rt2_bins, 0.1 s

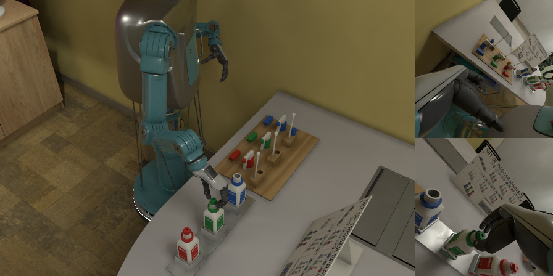R 306 -599 188, -3 -8 -100, 89 -45 1, 28, tips 15 25 124, 21 68 125, 4 69 125. L 190 133 183, -32 -92 -22, -80 14 58, 96, tips 15 12 123, 21 -106 124, 4 -106 125. Base. Camera 428 -1448 1281, -12 71 -69, 99 16 -1

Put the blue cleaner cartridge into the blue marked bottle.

0 128 129 131 128 128 128 180 128 128 128 128 128 128 128 128 128 128 128 128 128 128 128 0 128 128 128 128 128 128 128 128 128 128 128 128
